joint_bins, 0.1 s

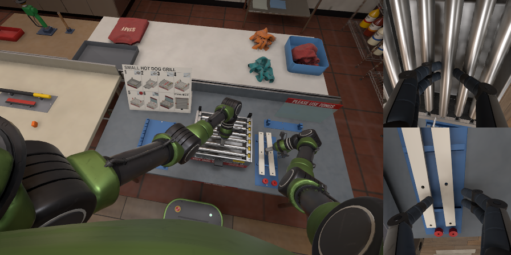R joints 30 23 46 33 -93 52, 502 -397 59, 0 0 -100, 5 -100 0, 53, tips 0 -36 145, 12 35 147, -12 35 147. L joints -33 38 35 18 -102 32, 522 -91 132, 10 0 -99, -99 0 -10, 19, tips 0 18 144, 12 -17 146, -12 -17 146. Torso joints 829. Base. Camera 99 8 1015, 46 8 -89, 17 -99 0

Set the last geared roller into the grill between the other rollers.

128 128 128 128 128 128 108 128 128 128 128 128 128 128 128 128 128 128 127 128 129 128 8 128 128 128 128 128 128 128 128 128 128 128 128 128
